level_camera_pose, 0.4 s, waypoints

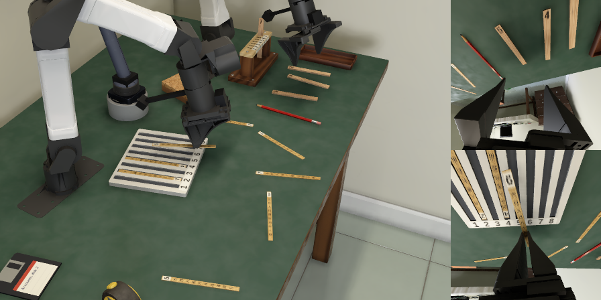R -57 774 1036, 26 97 -2, 4 1 100, 8. L 210 714 1324, 33 91 -25, 81 -14 57, 75. Camera 1626, 1 61 79, 100 -1 0
R486694509526597498504501600008 L553678581533591475581486557075

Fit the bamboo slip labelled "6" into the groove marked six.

R474697514526596494520501598003
